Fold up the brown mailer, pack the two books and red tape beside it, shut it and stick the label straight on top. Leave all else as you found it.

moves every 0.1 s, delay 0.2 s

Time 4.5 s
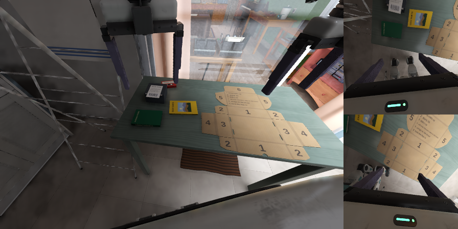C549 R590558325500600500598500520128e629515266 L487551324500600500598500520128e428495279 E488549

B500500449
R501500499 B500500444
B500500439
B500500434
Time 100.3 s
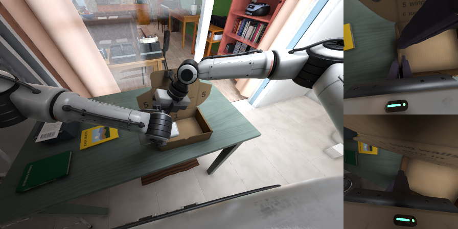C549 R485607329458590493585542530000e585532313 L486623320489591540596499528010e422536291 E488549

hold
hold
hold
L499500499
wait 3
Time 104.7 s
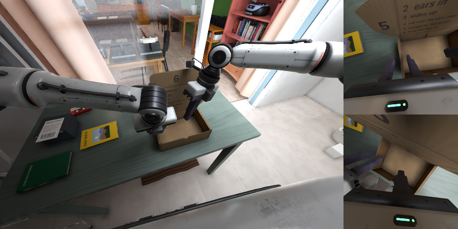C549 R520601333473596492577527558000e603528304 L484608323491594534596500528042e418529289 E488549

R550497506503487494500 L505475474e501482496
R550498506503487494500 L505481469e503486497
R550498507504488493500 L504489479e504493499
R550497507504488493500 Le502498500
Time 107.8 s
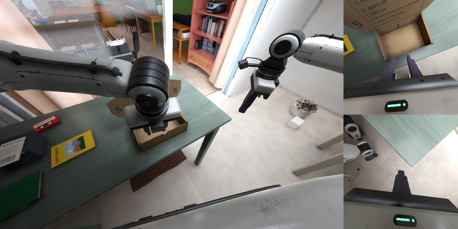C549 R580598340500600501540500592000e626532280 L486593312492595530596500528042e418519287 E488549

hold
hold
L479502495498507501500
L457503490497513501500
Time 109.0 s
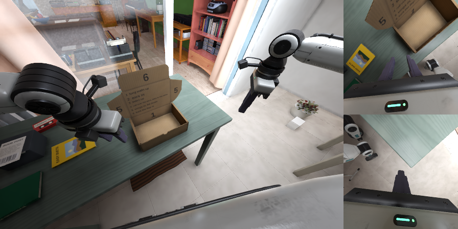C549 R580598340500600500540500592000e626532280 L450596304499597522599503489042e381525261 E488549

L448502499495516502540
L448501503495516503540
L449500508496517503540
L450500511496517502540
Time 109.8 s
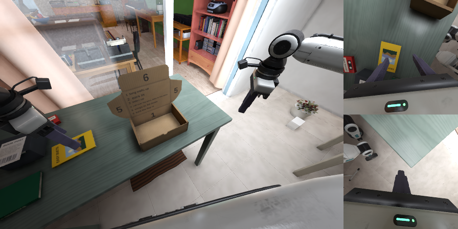C549 R580598340500600500540500592000e626532280 L405598306503600509582503443096e367532234 E488549

L476533507496518503500
L487540504497516502500
L495528502498510501500
hold
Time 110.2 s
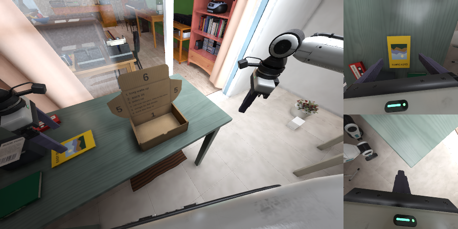C549 R580597340500600500540500592000e626532280 L389609311501600501562500421127e368535239 E488549

L500500500
hold
hold
hold
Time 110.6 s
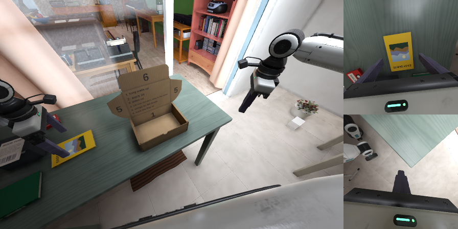C549 R580597340500600500540500592000e626532280 L388613311500600499557499418127e368535240 E488549

L501509502
L502519503500501500500
L502524502
L501523501
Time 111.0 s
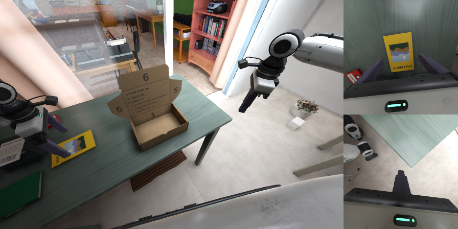C549 R580597340500600500540500592000e626532280 L389617312500600499557499418127e369537241 E488549

L501520500
L500516499
L499509500
L500503500
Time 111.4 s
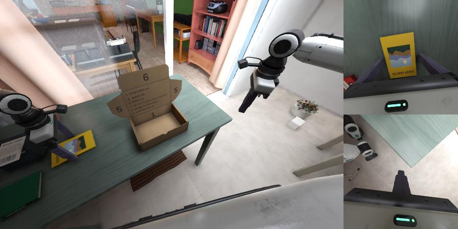C549 R580597340500600500540500592000e626532280 L389625312500600499556499417127e369539242 E488549

L500500500
L500500500500500500466
hold
hold
hold
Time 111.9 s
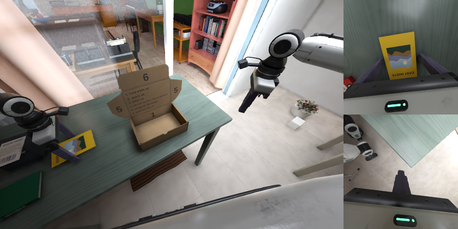C549 R580597340500600500540500592000e626532280 L389627312500600500556499417127e369540242 E488549

hold
hold
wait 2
Re500499500 L500478500e499490496
L500456500e498483493
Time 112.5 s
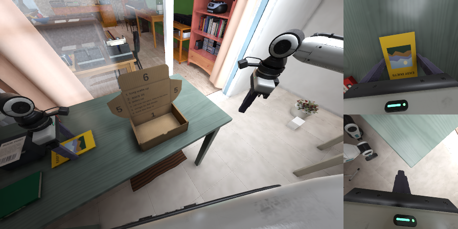C549 R580597340500600500540500592000e626532280 L389627312500600500556499417109e369540242 E488549

L502447499500501500500e498484493
L506450498500502500500e499487495
L516455494e500487497
L527462490499501500500e501486499
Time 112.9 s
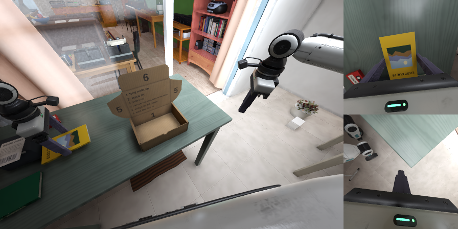C549 R580598340500600500540500592000e626532280 L389612312500600500556500417109e368535240 E488549

L538475486499502500500e502490503
L545488484
L548497485500501500500
L549500486
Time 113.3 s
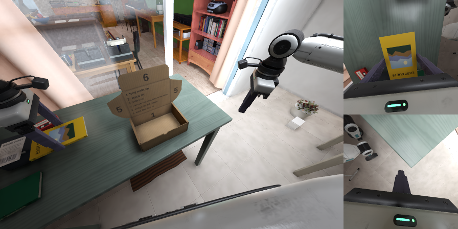C549 R580598340500600500540500592000e626532280 L403596307500600500554500416109e369529240 E488549

L551501491499502499500
L551502497e515492531
L551502506
L549502512500501500500
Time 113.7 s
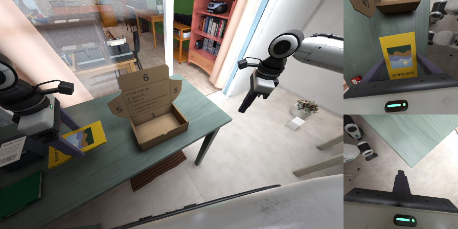C549 R580598340500600500540500592000e626532280 L422595302499600500552500415109e371529246 E488549

L548503518
L547503523501502499500
L545503525e534497536
L544504526e536497533
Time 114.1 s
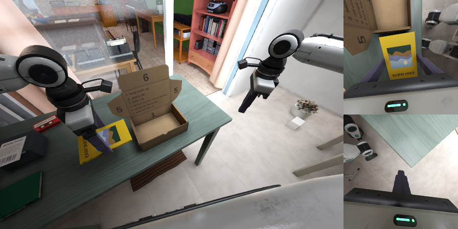C549 R580598340500600500540500592000e626532280 L446597307499600499551500414109e386526268 E488549

L543505527501501500500e539499531
L541507529
L540508531501501499500
L539510533501502499500
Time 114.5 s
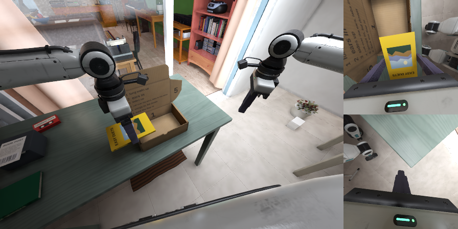C549 R580598340500600500540500592000e626532280 L463598317499600499550500413109e399525279 E488549

L537511534
L533511532501501500500
L519507521
L505502508
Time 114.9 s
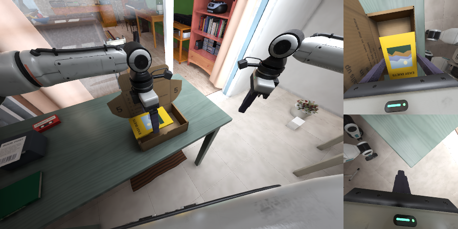C549 R580598340500600500540500592000e626532280 L483603332500600499548499412109e424530291 E488549

hold
hold
hold
L500500500
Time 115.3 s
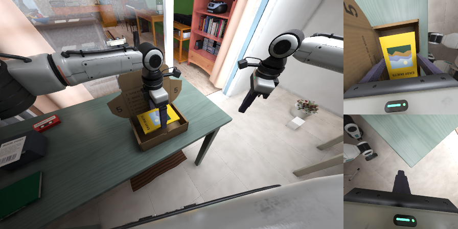C549 R580597340500600500540500592000e626532280 L486604336500600500548500412109e426531291 E488549

hold
hold
hold
L499500500
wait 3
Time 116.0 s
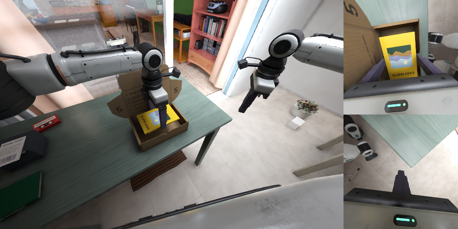C549 R580598340500600500540500592000e626532280 L485604336500600500548500412109e425531291 E488549

L501514503e505504502
L502528506e508511503
L502531505
L501528502
L500528500
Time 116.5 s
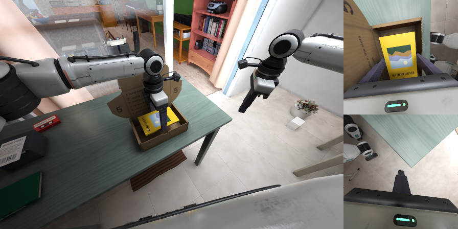C549 R580598340500600500540500592000e626532280 L486610337500600500548500412109e427533292 E488549

L500528500
L500521500
L500513500500500500510
L500506500500500500505
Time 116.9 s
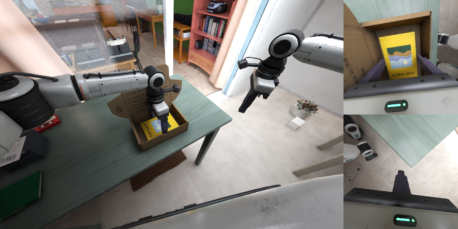C549 R580598340500600500540500592000e626532280 L486624337500600500548500412109e428542292 E488549

hold
hold
hold
hold
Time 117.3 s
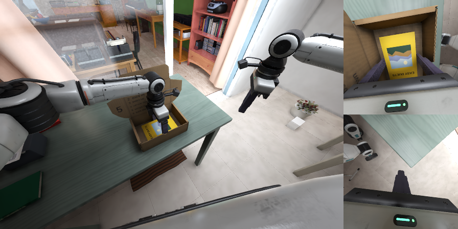C549 R580598340500600500540500592000e626532280 L486626338500600500548500412118e429543292 E488549

hold
hold
L500478500
L500456500e496474499
L501448498e497469499
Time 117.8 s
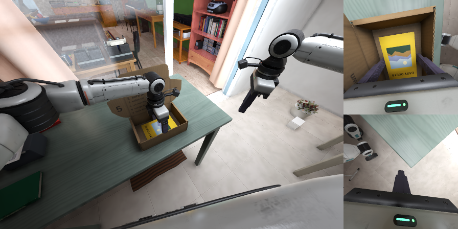C549 R580598340500600500540500592000e626532280 L486627338500600500548500412114e429543292 E488549

L501453492500500500514
L496464481
L489476470499499500500
L474488469
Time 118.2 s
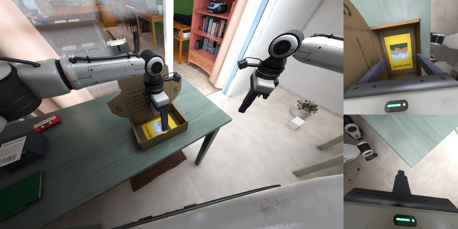C549 R580598340500600500540500592000e626532280 L486607336500600501548501412114e426531291 E488549

L461496472e457492482
L454499475499499500500
L454500475
L454500475499499500500
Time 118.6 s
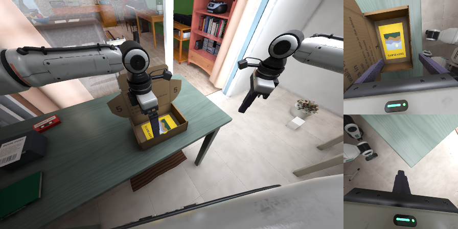C549 R580598340500600500540500592000e626532280 L473600323500600501548501413128e406526283 E488549

L454500475
L454500475
L454500475499499501500e465500463
L454499475e468498460
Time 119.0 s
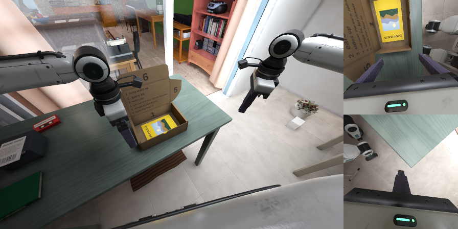C549 R580598340500600500540500592000e626532280 L456599313501600501550500413128e392527273 E488549

L455499475499499500500
L455499475
L454499476
L455499476500499501500
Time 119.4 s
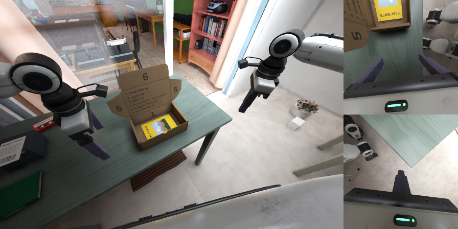C549 R580597340500600500540500592000e626532280 L435599303501600500551500414128e376527255 E488549

L455499475
L454499476499499500500
L454499476499499500500
L455500476
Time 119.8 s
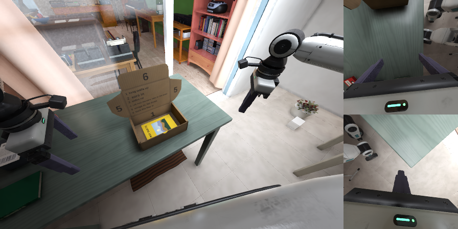C549 R580597340500600500540500592000e626532280 L415598292500600501551500414128e367531234 E488549

L455500475500499501500
L454499475
L454499476499499501500
L455500476499498501500
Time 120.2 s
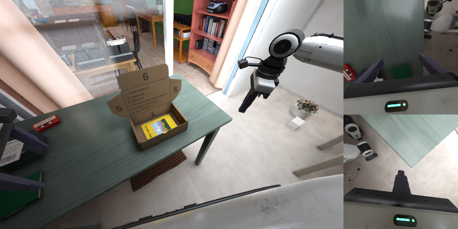C549 R580597340500600500540500592000e626532280 L395598281501600500552500415128e365536212 E488549

L456501476
L457509477e508509473
L461520480500499500500e508510478
L473534486
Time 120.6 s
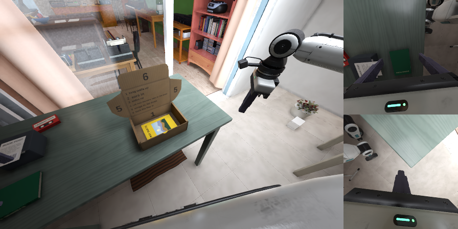C549 R580597340500600500540500592000e626532280 L375598271501600500554500416128e367540197 E488549

L486541492500499501500
L494529496
hold
hold
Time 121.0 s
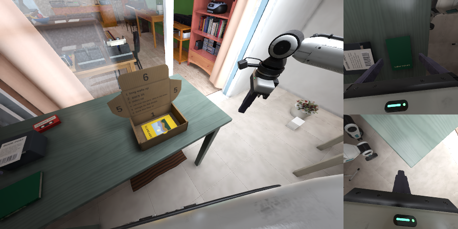C549 R580598340500600500540500592000e626532280 L363612264501600500555499417128e369543190 E488549

hold
hold
L500509502
L500518503
